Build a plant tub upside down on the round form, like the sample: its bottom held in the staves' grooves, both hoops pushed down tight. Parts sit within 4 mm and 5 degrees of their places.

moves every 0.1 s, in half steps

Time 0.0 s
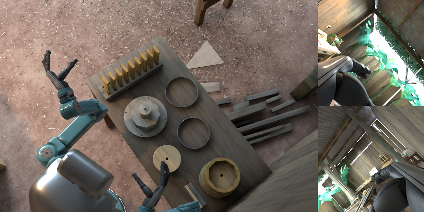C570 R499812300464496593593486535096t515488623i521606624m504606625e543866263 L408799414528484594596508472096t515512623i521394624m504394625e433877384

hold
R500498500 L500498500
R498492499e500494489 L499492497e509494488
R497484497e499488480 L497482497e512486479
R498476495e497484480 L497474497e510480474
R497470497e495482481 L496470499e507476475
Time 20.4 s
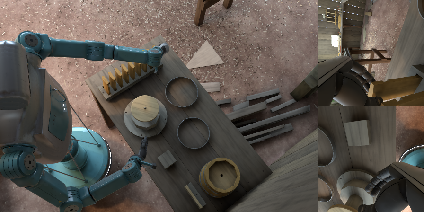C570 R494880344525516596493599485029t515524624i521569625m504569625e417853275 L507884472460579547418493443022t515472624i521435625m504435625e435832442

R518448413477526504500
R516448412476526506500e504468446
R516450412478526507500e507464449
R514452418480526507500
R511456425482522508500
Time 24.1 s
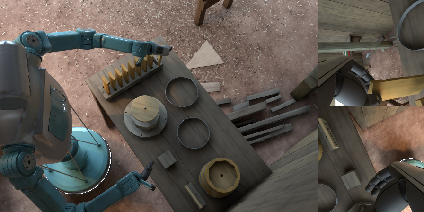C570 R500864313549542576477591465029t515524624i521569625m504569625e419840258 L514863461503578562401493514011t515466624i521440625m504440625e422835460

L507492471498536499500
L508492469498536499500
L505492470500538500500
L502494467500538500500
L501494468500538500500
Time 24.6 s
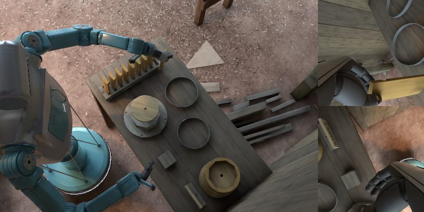C570 R500864313549542576477591465029t515524624i521569625m504569625e419840258 L516861453525578557412493547011t515466624i521440625m504440625e419835464

L501494468499538502500
L499496468499538502500
L498496465500538500500
L496496466498538499500
L495496468498538499500
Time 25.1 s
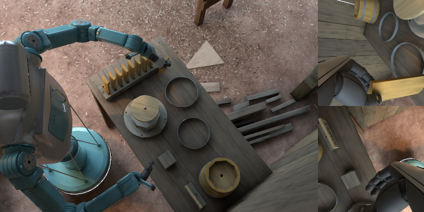C570 R500864313549542576477591465029t515524624i521569625m504569625e419840258 L516860443543578545435493575011t515466624i521440625m504440625e417832468

L494498466500538500500
L494500466500538500500
L491500467500538500500
L491500469499538502500
L491502469499538502500
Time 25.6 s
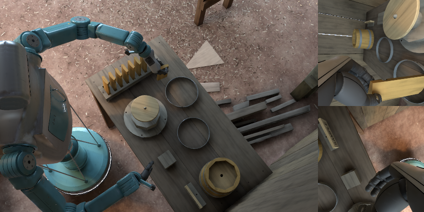C570 R500864313549542576477591465029t515524624i521569625m504569625e419840258 L515860433556579527465493594011t515466624i521440625m504440625e417830470

L491502469500538500500
L489504468500538500500
L489504468500538500500t500486496
L489504468500538500500
L488506470500538500500
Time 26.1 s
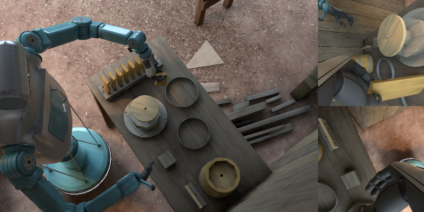C570 R500864313549542576477591465029t515524624i521569625m504569625e419840258 L512861424562578506500493600011t515466624i521440625m504440625e420829469

L489510472500538500500
L488510474500538500500
L490512475500538500500
L491514479500538500500
L490516481500538500500
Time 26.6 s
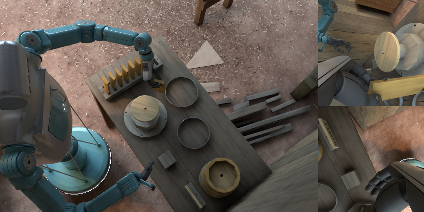C570 R500864313549542576477591465029t515524624i521569625m504569625e419840258 L509864416560578483535493593011t515466624i521440625m504440625e424829464

L491520484500534500500
L491526484502530501500
L491532484502522501500
L491534484500512500500
L490530488
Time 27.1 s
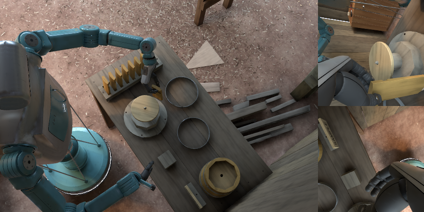C570 R500864313549542576477591465029t515524624i521569625m504569625e419840258 L506872411554579470557493582011t515466624i521440625m504440625e428830458

L493520491500502500500
L495510496
hold
L500500500
hold
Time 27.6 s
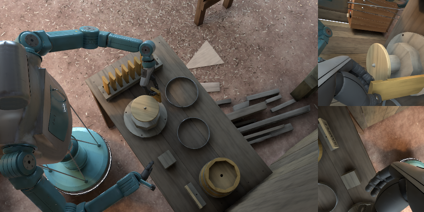C570 R500864313549542576477591465029t515524624i521569625m504569625e419840258 L505874410554579469557493582011t515466624i521440625m504440625e428831458

hold
L500504496499502502500
L497510492497504501500
L495516490495506502500
L495520492494506504500
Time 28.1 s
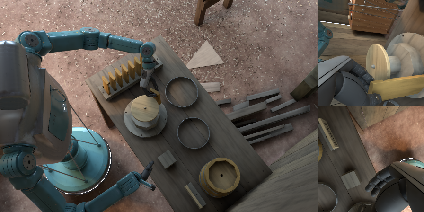C570 R500864313549542576477591465029t515524624i521569625m504569625e419840258 L504877408552579466560495580011t515466624i521440625m504440625e428832456

L497520492493504506500
L498520495492502505500
L498516499494500504500
L498514499497500503500
L497508497503500499500
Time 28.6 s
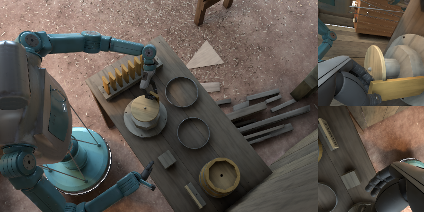C570 R500864313549542576477591465029t515524624i521569625m504569625e419840258 L504881407548579461561502579011t515466624i521440625m504440625e430833452

L496502494506500496500
L494502493507500494500
L495502492506500496500
hold
hold
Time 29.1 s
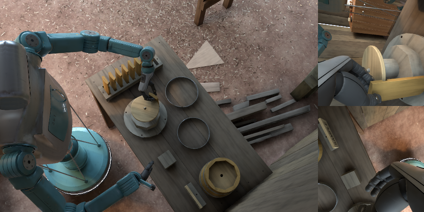C570 R500864313549542576477591465029t515524624i521569625m504569625e419840258 L503882405551579465561496579011t514466624i521440625m504440625e428834454

L500500500
hold
Lt501490497i500508498m501505498
Lt500496499i500503499m500502499
Lt500501500i500499500m500499500
Lt500501500i500498500m500498500
Lt500501500i500498500m500498500
Lt500502500i500498500m500498500
Lt500504500i500496500m500497500
Lt500503500
Li500498500
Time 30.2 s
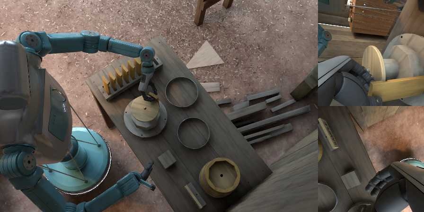C570 R500864313549542576477591465029t515524624i521569625m504569625e419840258 L503882405551579465561496579021t514471624i521435625m504435625e428834454

hold
hold
hold
hold
L500494500
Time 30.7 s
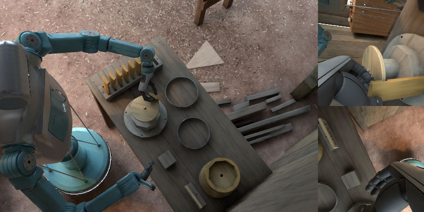C570 R500864313549542576477591465029t515524624i521569625m504569625e419840258 L503882405551579465561496579021t514471624i521435625m504435625e428834454

L499488502
L494476504e497490518
L487468506500502500500t501501500
L467470513499506502500
L444480524497510503500
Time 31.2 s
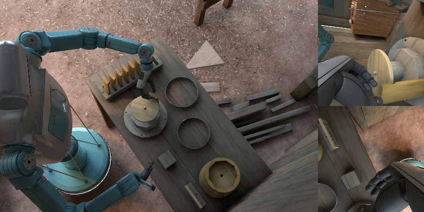C570 R500864313549542576477591465029t515524624i521569625m504569625e419840258 L499876407550579464563496578022t515472624i521435625m504435625e426832459

L422490530496512505500
L410500534496512505500
L405504535496512505500
L404504534496514505500
L404502532498514506500
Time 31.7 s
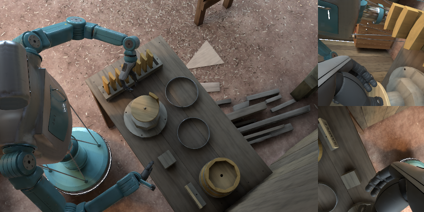C570 R500864313549542576477591465029t515524624i521569625m504569625e419840258 L475875416542579456571501570022t515472624i521435625m504435625e408834474

L404502532498514506500e434480550
L404502532498512506500
L405502530500512506500
L411504530500514506500
L421510528500514506500
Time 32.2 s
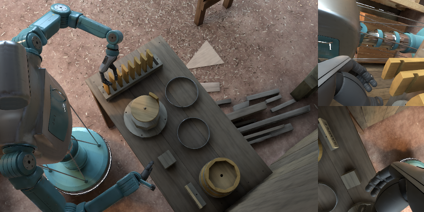C570 R500864313549542576477591465029t515524624i521569625m504569625e419841258 L449875424533581451579505562022t515472624i521435625m504435625e391827486

L442520518500510504500
L463528512501506503500
L483528506499504502500
L495526502
L500518500
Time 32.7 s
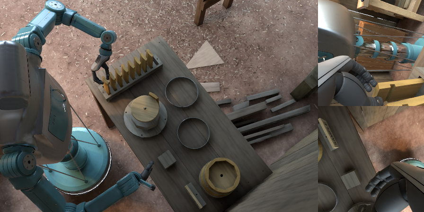C570 R500864313549542576477591465029t515524624i521569625m504569625e419841258 L440882428528582449582507557022t515472624i521435625m504435625e385825488

L502512501
L502506501
hold
hold
Lt500495500i500505500m500505500
hold
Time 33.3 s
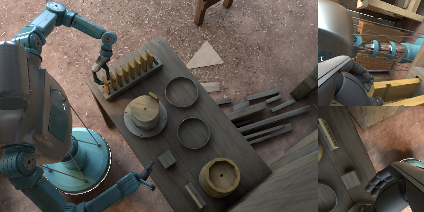C570 R500864313549542576477591465029t515524624i521569625m504569625e419841258 L440883428528582450582507557020t515471624i521436626m504436625e386826487

Lt500495500i500505500m500505500
Lt500495500i500506500m500505500
Lt500501500i500504500m500506500
Lt500496499i500503499m500501499
Lt501489496i500505497m500501498
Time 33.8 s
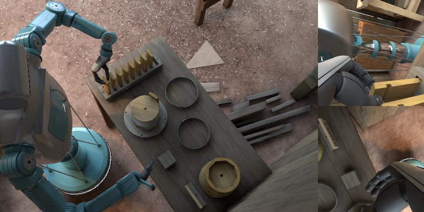C570 R500864313549542576477591465029t515524624i521569625m504569625e419841258 L440883428528582450582507557013t515469625i521442626m504442626e386826487

Lt502482494i500507497m500502498
L500496500t502483494i499509497m501504498
L500490500t501485495m501505498
L500478500i499511496
L500460500
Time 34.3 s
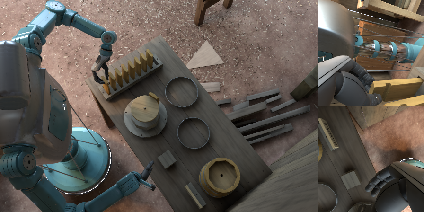C570 R500864313549542576477591465029t515524624i521569625m504569625e419841258 L440881428528582450582507557010t515466624i521441625m504440625e386825488

L503442499500496500500
L506428496500490500500
L514426490500480500500e495456519
L528428483500470500500
L543436476498466499500
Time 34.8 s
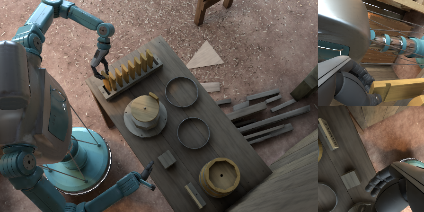C570 R500864313549542576477591465029t515524624i521569625m504569625e419841258 L444863426535582455573507568010t515466624i521441625m505440625e385816492

L558444471498464499500
L568452468498462499500
L573456466500462500500
L576462465500462500500
L576466465498462499500
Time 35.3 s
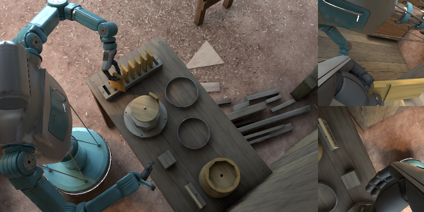C570 R500864313549542576477591465029t515524624i521569625m504569625e419841258 L462850417549582470545506589010t515466624i521441625m505440625e393819489

L572470468498462499500
L572472470500460500500
L569476471500460500500
L565480471498462499500
L561482474498462499500
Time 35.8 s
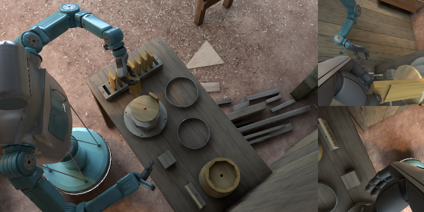C570 R500864313549542576477591465029t515524624i521569625m504569625e419841258 L482843409556582488511507599010t515466624i521441625m505440625e407823482

L558486477500462500500
L557490479500462500500
L555492480500460500500
L550494483501460498500
L547496484501462498500
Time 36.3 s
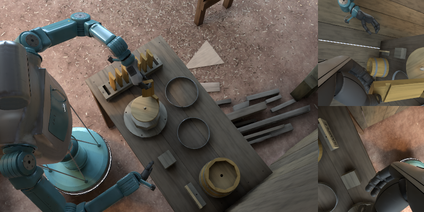C570 R500864313549542576476591465029t515524624i521569625m504569625e419841258 L497840404557582509475507596010t515466624i521441625m505440625e419826471

L544500485500462500500
L542504486500462500500
L539506487500462500500
L537508488500462500500
L535510488501462498500
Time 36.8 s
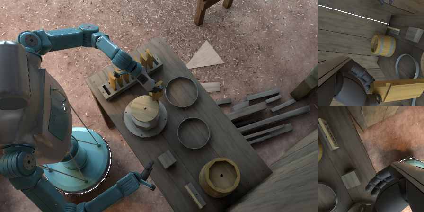C570 R500864313549542576477591465029t515524624i521569625m504569625e419841258 L508842401550582528442507581010t515466624i521441625m505440625e428830458

L532514489501462498500
L530516490501462498500
L529518492500462500500
L526522493500462500500
L524524492500462500500
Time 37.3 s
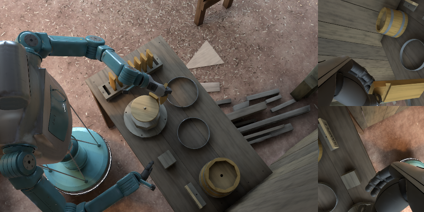C570 R500864313549542576477591465029t515524624i521569625m504569625e419841258 L516846399537582544417507556010t515466624i521441625m505440625e434832444

L521526491501462498500
L518526492503464499500
L515528495502464501500
L513530494500462500500
L511534494500462500500
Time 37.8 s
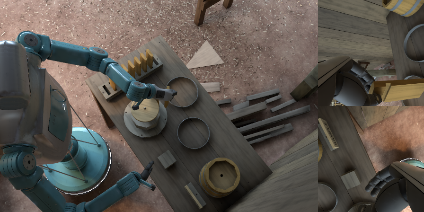C570 R500864313549542576477591465029t515524624i521569625m504569625e419841258 L520854398519582554403507523010t515466624i521441625m505440625e438832428

L508534495501462498500
L504536495501464498500e512482451
L500536496500464500500e516472457
L498536495500464500500e515468456
L493538495500466500500e512472453
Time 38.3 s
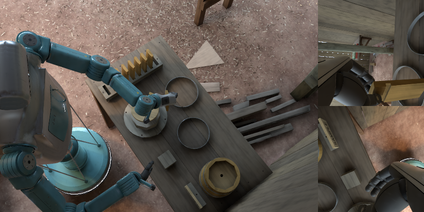C570 R500864313549542576476591465029t515524624i521569625m504569625e419841258 L520864397499581558401507488010t515466624i521441625m505440625e441826414

R500498500 L489538496500474500500e504482463
L483540494498484499500e498494478
L483536494498492499500e497502492
L486526497e498506499
L493516497e499504502
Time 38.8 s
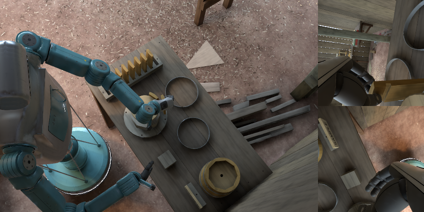C570 R500864313549542576477591465029t515524624i521569625m504569625e419840258 L516874396491582557404508474010t515466624i521441625m505440625e441825409

hold
hold
hold
L496504500
L490508498501502498500
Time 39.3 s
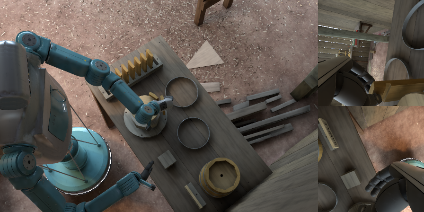C570 R500864313549542576477591465029t515524624i521569625m504569625e419840258 L515875395491582557404507474010t515466624i521441625m505440625e441825409

L486514497500502500500e499508515
L486518497t502486496m500506498e500504511
L490520498498500506500e501500503
L494520498496500509500e501494496
L498516499497500507500e501492492
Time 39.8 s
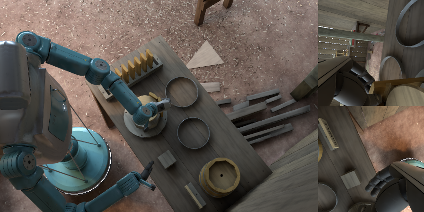C570 R500864313549542576477591465029t515524624i521569625m504569625e419841258 L512880395489582556403504475010t515467624i521441625m504441625e441826411

L500512500e502494494
L496506499501500498500e500500504
L491502496500500494500e499504513
L491502496501500492500e499504515
L492502499503500493500e500502511
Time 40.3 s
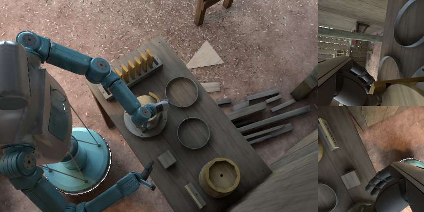C570 R500864313549542576477591465029t515524624i521569625m504569625e419840258 L511881394491582556403507475010t516467624i521441625m504441625e441826412

hold
hold
hold
Lt501492498i500505499m500502499
Lt500499500i500501500m500501500
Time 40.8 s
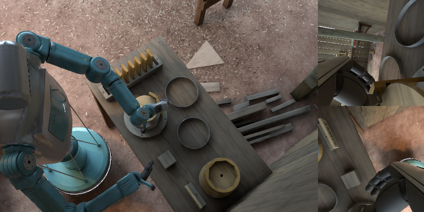C570 R500864313549542576477591465029t515524624i521569625m504569625e419841258 L511881394493582557403508475011t516467624i521441625m504441625e441826413

Lt500501500i500499500m500499500
Lt500502500i500498500m500498500
Lt500502500i500498500m500498500
Lt500502500i500497500m500497500
Lt500503500i500497500m500496500
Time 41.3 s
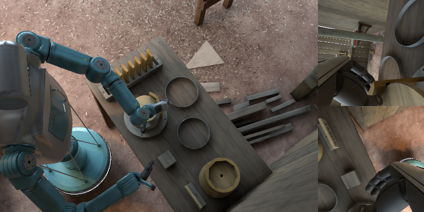C570 R500864313549542576477591465029t515524624i521569625m504569625e419841258 L510882394492582557403508475017t515470625i521438626m504438626e441826413

Li500497500m500496500
hold
hold
hold
hold
L500494500e505490504
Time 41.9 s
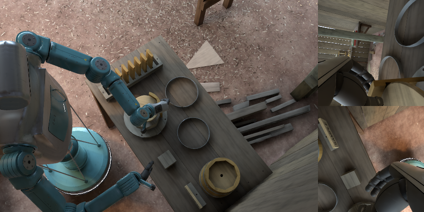C570 R500864313549542576477591465029t515524624i521569625m504569625e419841258 L510882394492582557403508475022t515472625i521435626m504434626e441826413

L500488500e508486507
L500478504500498500500e508484512
L499466513499496502500e512480520
L496464533497492507500e515472534
L492472559496486511500e513476550
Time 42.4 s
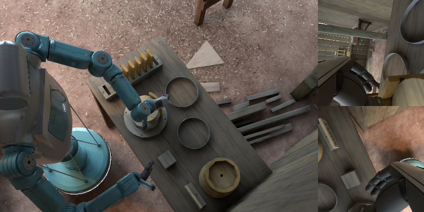C570 R500864313549542576477591465029t515524624i521569625m504569625e419840258 L510874399487582555404505471022t515472625i521435626m504434626e444821418

L489484584497482514500e507486560
L488494598496482516500e500494568
L487500606497484514500e492496572
L486504608498486512500e488498570
L485506608500486511500e486498565
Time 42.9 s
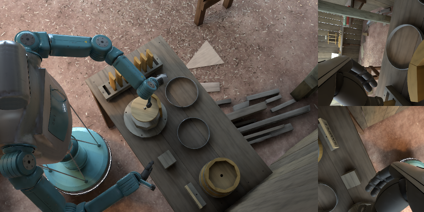C570 R500864313549542576477591465029t515524624i521569625m504569625e419840258 L506873426469581550410492457022t515472625i521435626m504434626e444819436

L485508606503486508500
L485506606506488507500
L483506607507490505500
L482508604507492503500
L481510600507492503500
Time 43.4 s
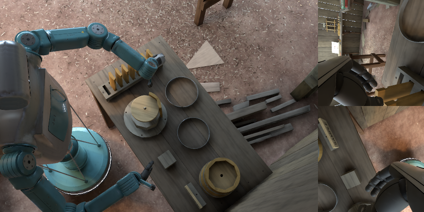C570 R500864313549542576477591465029t515524624i521569625m504569625e419840258 L501875455461577551415491448022t515472625i521435626m504434626e438819452

L483516583508492501500
L488524560508494501500
L493530536
L497528514502498501500
L499522502
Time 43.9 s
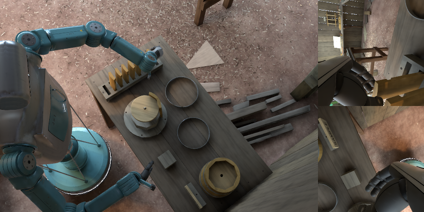C570 R500864313549542576477591465029t515524624i521569625m504569625e419840258 L499882467457574552418492444022t515472625i521435626m504434626e435821456

L501516498
L500510500
hold
hold
hold
Lt500493500i500506500m500506500
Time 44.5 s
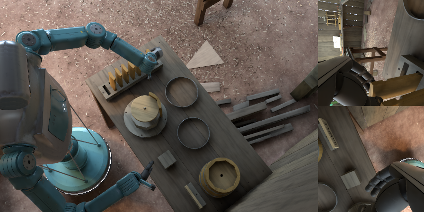C570 R500864313549542576477591465029t515524624i521569625m504569625e419840258 L499884467458574552418492444022t515472625i521435626m504434626e435822455

hold
Lt500494500i500506500m500506500
Lt500499500i500503500
Lt500493498i500505499m500502499
Lt501486496i500508497m500504498
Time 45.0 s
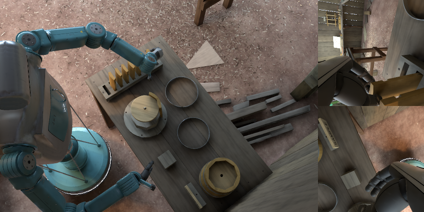C570 R500864313549542576477591465029t515524624i521569625m504569625e419840258 L499883467458574552418493444013t515468625i521440626m504440626e435822455

Lt502482494i499510496m500505497
Li499510496
L500498500t501482494i499512496m500506498
L500492500
L500476500
